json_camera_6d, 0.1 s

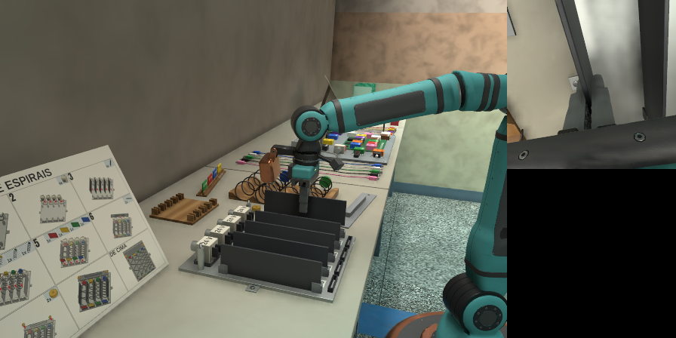R 133 101 1194, -2 96 27, -34 25 -91, 3. Base. Camera 1348, 2 -96 -27
{"arm": {"position": [0.133, 0.101, 1.194], "rotation": [0.939, 0.115, -0.325, -0.344, 0.247, -0.906], "gripper": 0.003}, "base": [0.000, 0.000, 0.000]}

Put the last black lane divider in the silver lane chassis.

{"arm": {"position": [0.133, 0.102, 1.194], "rotation": [0.938, 0.130, -0.321, -0.344, 0.250, -0.905], "gripper": 0.000}, "base": [0.000, 0.000, 0.000]}
